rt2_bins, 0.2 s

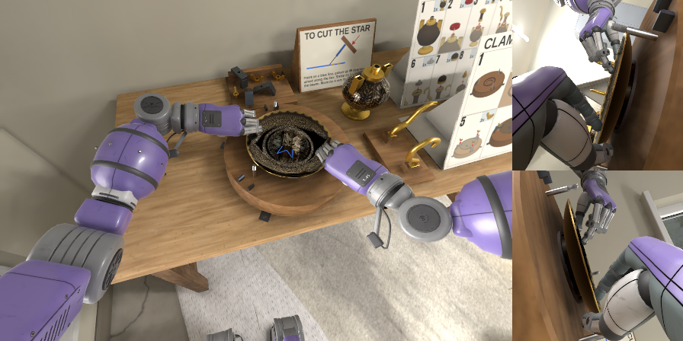R 425 -228 78, 78 -11 -61, 47 75 47, 8, tips 16 31 124, 15 65 125, 7 43 69, -10 41 62. L 535 -73 80, 37 -69 -62, 55 70 -46, 9, tips 16 -30 124, 15 -64 125, 7 -44 69, -10 -42 61. Base. Head -10 58. Camera 150 -12 509, 52 -9 -85, -18 -98 0

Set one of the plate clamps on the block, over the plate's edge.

0 126 125 132 128 128 128 232 128 128 128 128 127 129 128 128 128 128 127 129 130 131 131 128 128 128 232 128 128 128 128 128 128 128 128 128 128 129 130 128 128 128 128 128
